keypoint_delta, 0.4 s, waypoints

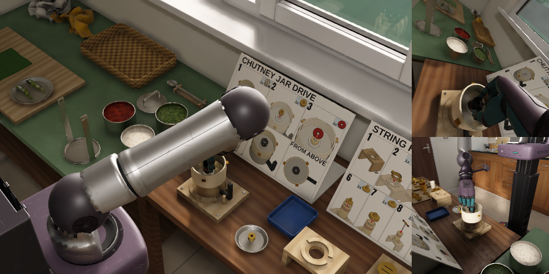R 5 1186 1081, 1 100 -1, -21 1 98, 14, tips 14 26 124, 15 66 125, 7 45 63, -10 43 56, -22 42 51. Base. Camera 1313, 0 71 71, 100 0 0

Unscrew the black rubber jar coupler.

R501500498511500530486500473t502520495i503480494m500500500r500500500l501499501 B500500500
